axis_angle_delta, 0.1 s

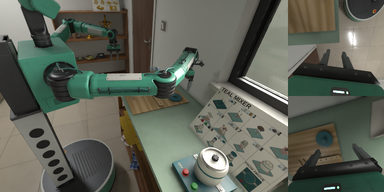R 749 -325 169, -1 0 -100, -31 -95 0, 109. L 549 303 188, 0 1 -100, -88 48 1, 40. Base. Camera 34 -846 647, 49 66 -57, 81 -58 3

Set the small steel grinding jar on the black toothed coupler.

right position: -0.2 0.0 0.1; rotation: -0.23 -0.93 -0.28 0.1; gripper: 11.0
left position: -0.2 0.0 0.1; rotation: -0.05 -0.94 -0.34 0.1
base: 1.3 3.2 6.1
